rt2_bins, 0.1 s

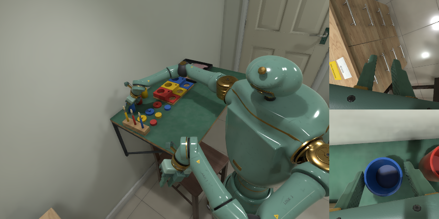R 513 -652 1004, 36 -41 -84, -76 -65 0, 65. L 516 6 1068, 50 -6 -86, -86 11 -50, 25. Base. Camera 590 390 1782, -22 -73 -65, -92 38 -12

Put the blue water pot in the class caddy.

0 128 128 128 128 128 128 129 128 128 128 128 128 128 196 128 128 128
